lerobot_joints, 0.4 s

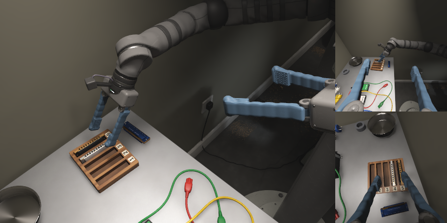R joints 73 21 -70 73 -137 77 -11, 730 -37 88, 43 34 -84, 62 -78 0, 63. L joints 63 59 -15 143 -116 91 -4, 404 144 415, 60 -67 -44, -78 -61 -13, 124. Camera 581 521 805, -4 -66 -75, -100 7 -1
{"right_j1.pos": 73.0, "right_j2.pos": 21.2, "right_j3.pos": -70.3, "right_j4.pos": 73.1, "right_j5.pos": -136.6, "right_j6.pos": 76.9, "right_j7.pos": -11.3, "right_grip.pos": 50, "left_j1.pos": 63.4, "left_j2.pos": 59.4, "left_j3.pos": -14.6, "left_j4.pos": 143.0, "left_j5.pos": -115.6, "left_j6.pos": 91.0, "left_j7.pos": -4.4, "left_grip.pos": 100}

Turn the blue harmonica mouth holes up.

{"right_j1.pos": 58.1, "right_j2.pos": 40.1, "right_j3.pos": -62.7, "right_j4.pos": 100.7, "right_j5.pos": -139.0, "right_j6.pos": 64.9, "right_j7.pos": -5.0, "right_grip.pos": 97, "left_j1.pos": 63.5, "left_j2.pos": 59.4, "left_j3.pos": -14.8, "left_j4.pos": 143.0, "left_j5.pos": -115.7, "left_j6.pos": 91.1, "left_j7.pos": -4.3, "left_grip.pos": 100}
